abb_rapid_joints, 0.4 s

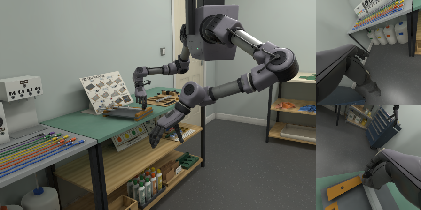R joints -9 48 103 84 -86 -85, 331 -393 74, 0 0 -100, -6 100 0, 19, tips 15 28 124, 22 61 125, 5 62 126, -11 40 65, -27 38 60. L joints -47 62 130 7 -43 56, 321 390 133, 0 0 -100, -100 0 0, 96, tips 15 12 123, 26 -105 124, 5 -106 125, -16 -106 122, -40 -102 103. Torso joints 638. Base. Camera 496 1330 541, -15 -96 -26, -99 16 -4
T_ROB_R: MoveAbsJ [-8.8,47.6,103.1,83.6,-86.3,-85.1], vmax, fine, tool0;
T_ROB_R: g_MoveTo 19.3;
T_ROB_R: Set_thumb [14.8,27.6,124.1];
T_ROB_R: Set_index [21.7,61.4,125.3];
T_ROB_R: Set_middle [5.0,62.5,125.6];
T_ROB_R: Set_ring [-11.3,40.3,65.5];
T_ROB_R: Set_little [-27.1,37.7,59.7];
T_ROB_L: MoveAbsJ [-47.4,61.7,130.4,7.2,-43.2,56.3], vmax, fine, tool0;
T_ROB_L: g_MoveTo 96.0;
T_ROB_L: Set_thumb [15.0,12.0,123.1];
T_ROB_L: Set_index [25.9,-105.4,124.4];
T_ROB_L: Set_middle [5.0,-106.2,125.3];
T_ROB_L: Set_ring [-16.1,-106.3,121.7];
T_ROB_L: Set_little [-39.7,-102.0,103.2];
Set_torso [638.3];
Set_base [0.0,0.0,0.0];

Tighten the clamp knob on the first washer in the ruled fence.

T_ROB_R: MoveAbsJ [-29.8,57.9,115.7,71.3,-44.0,-37.2], vmax, fine, tool0;
T_ROB_R: g_MoveTo 1.4;
T_ROB_R: Set_thumb [17.7,52.4,116.1];
T_ROB_R: Set_index [20.7,50.3,120.9];
T_ROB_R: Set_middle [5.0,51.6,120.1];
T_ROB_R: Set_ring [-11.4,40.4,60.4];
T_ROB_R: Set_little [-27.1,37.7,56.4];
T_ROB_L: MoveAbsJ [-47.3,61.4,130.4,7.3,-43.4,56.0], vmax, fine, tool0;
Set_base [-0.1,-0.3,0.0];
